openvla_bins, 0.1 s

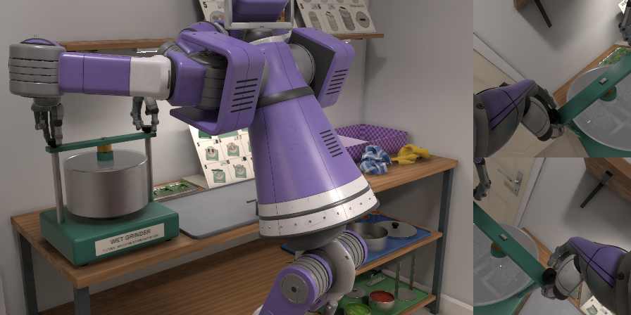R -257 -90 1508, 1 97 26, -76 -16 63, 40, tips 14 17 124, 24 72 125, 6 73 126, -10 40 65. L -464 -46 1343, 1 97 25, 54 21 -82, 36, tips 20 -22 124, 23 -73 125, 6 -73 125, -10 -41 61. Base. Camera 610, 0 -97 -26

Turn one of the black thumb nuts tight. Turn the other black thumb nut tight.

128 128 128 128 127 127 101 128 128 128 128 128 128 128 128 128 128 128 128 128 128 128 128 125 129 98 128 128 128 128 128 128 128 128 128 128 128 128 128 128 128
